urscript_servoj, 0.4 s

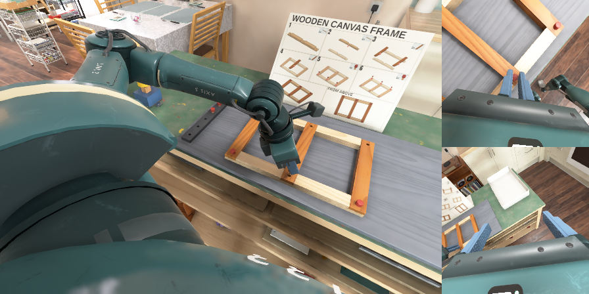R joints 23 102 27 125 -80 82 43, 376 -346 1287, 76 3 -65, -1 -100 -6, 110. L joints 80 68 -93 125 -109 56 19, 428 207 926, 34 -30 -89, -66 -75 1, 13. Torso joints 406. Base. Head 51 46. Camera 81 62 1336, 44 54 -72, 77 -64 0
servoj([0.3948, 1.7871, 0.4759, 2.1830, -1.3943, 1.4355, 0.7499]) # right
rq_move(0) # right
servoj([1.3982, 1.1919, -1.6287, 2.1777, -1.8949, 0.9760, 0.3402]) # left
rq_move(226) # left
set_torso([0.406])
set_base([0.000, 0.000, 0.0000])
set_head([0.8822, 0.7988])

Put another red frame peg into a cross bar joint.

servoj([1.3770, 1.1875, -1.6369, 2.1711, -1.9205, 0.9572, 0.3459]) # left
rq_move(255) # left
